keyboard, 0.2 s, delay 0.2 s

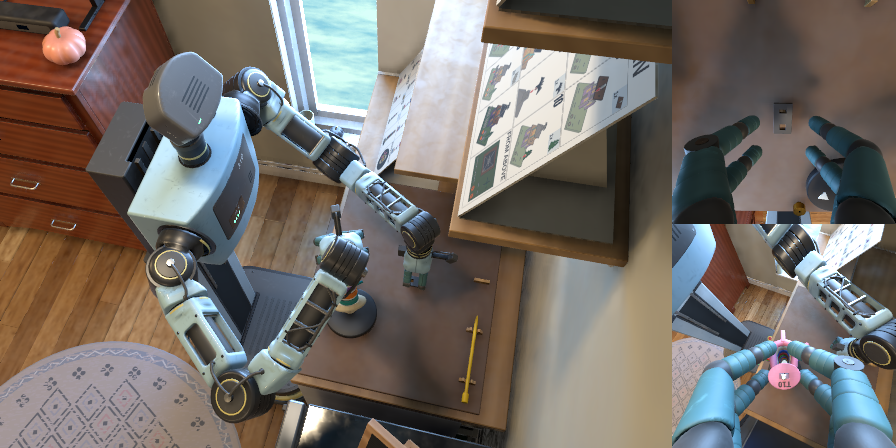R -82 1126 597, -9 81 58, 99 1 15, 10, tips 18 -15 129, 19 11 128, -19 23 131, -19 -23 131. L 93 1415 660, 0 100 0, -23 0 -97, 50, tips 19 33 131, 19 -33 131, -19 -32 131, -19 33 131. Base. Camera 2257, -7 87 50, 100 8 0

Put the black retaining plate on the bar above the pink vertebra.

R> x1 L> f22 x11 index 0 1 0 middle 0 1 0 ring 0 -1 0
